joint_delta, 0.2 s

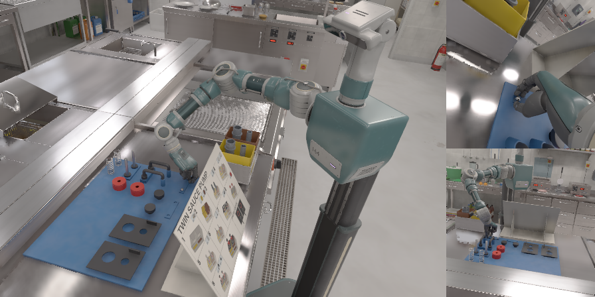R joints 76 71 -113 77 126 -77 -134, 372 -402 26, 0 0 -100, -59 81 0, 13, tips 14 33 124, 24 59 126, 7 64 125, -10 40 63, -22 39 57. Torso joints 846. Base. Camera 753 562 892, -40 -72 -57, -90 43 8

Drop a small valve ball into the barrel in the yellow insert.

R500500500500500501500507t500496500i500505500m500505500r500500500l500500500 B500500500
